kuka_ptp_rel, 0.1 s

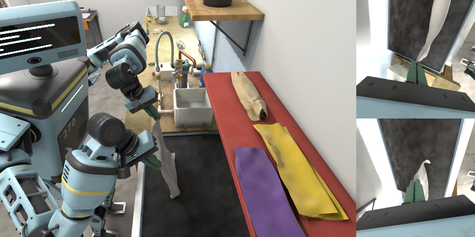R joints 82 42 -32 118 -112 111 -56, 492 -236 224, 49 17 -85, -80 -29 -52, 2. L joints 134 8 -95 101 88 -90 10, 457 -20 227, 50 8 -86, -86 -12 -50, 2. Torso joints 484. Base. Camera 590 -599 746, -6 74 -67, 100 9 0

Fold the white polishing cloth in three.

R: PTP_REL {A1 2.88, A2 -0.10, A3 -1.97, A4 -1.59, A5 1.78, A6 0.68, A7 0.80}
R: GRIP(0.1)
L: PTP_REL {A1 0.49, A2 0.29, A3 0.71, A4 -0.67, A5 0.94, A6 -0.45, A7 -0.83}
L: GRIP(0.2)
